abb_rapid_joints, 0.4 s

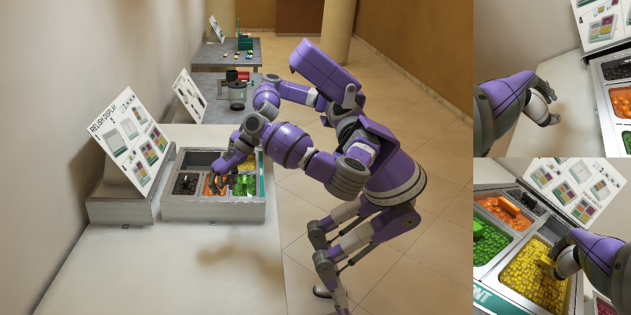R joints 133 28 -93 119 -121 86 -90, 506 -4 109, 4 1 -100, 100 6 4, 10, tips 15 35 124, 24 60 125, 6 59 126, -10 44 56. L joints 149 70 -96 108 70 -89 64, 540 360 201, 0 0 -100, -88 -48 0, 29, tips 15 -25 124, 24 -68 125, 7 -69 125, -10 -40 66. Torso joints 319. Base. Camera 461 1251 817, 4 -87 -49, -100 -4 0
T_ROB_R: MoveAbsJ [133.1,28.3,-93.1,119.4,-121.2,85.8,-90.1], vmax, fine, tool0;
T_ROB_R: g_MoveTo 10.1;
T_ROB_R: Set_thumb [15.2,34.8,123.9];
T_ROB_R: Set_index [23.6,60.4,125.3];
T_ROB_R: Set_middle [6.2,59.4,125.7];
T_ROB_R: Set_ring [-10.2,43.5,55.9];
T_ROB_L: MoveAbsJ [149.0,69.9,-96.1,107.8,69.9,-88.7,64.0], vmax, fine, tool0;
T_ROB_L: g_MoveTo 29.3;
T_ROB_L: Set_thumb [14.5,-24.5,124.1];
T_ROB_L: Set_index [23.7,-68.4,125.4];
T_ROB_L: Set_middle [6.8,-69.3,125.0];
T_ROB_L: Set_ring [-9.8,-40.4,65.8];
Set_torso [318.6];
Set_base [0.0,0.0,0.0];

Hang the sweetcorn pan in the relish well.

T_ROB_R: MoveAbsJ [133.1,28.2,-93.1,119.2,-121.2,85.8,-90.3], vmax, fine, tool0;
T_ROB_R: g_MoveTo 10.3;
T_ROB_R: Set_thumb [15.2,33.3,124.0];
T_ROB_R: Set_index [24.3,61.2,125.4];
T_ROB_R: Set_middle [6.3,60.3,125.7];
T_ROB_R: Set_ring [-10.2,43.1,55.9];
T_ROB_L: g_MoveTo 29.7;
T_ROB_L: Set_thumb [14.7,-24.5,124.1];
T_ROB_L: Set_middle [6.8,-69.6,124.9];
Set_base [0.0,0.1,0.0];
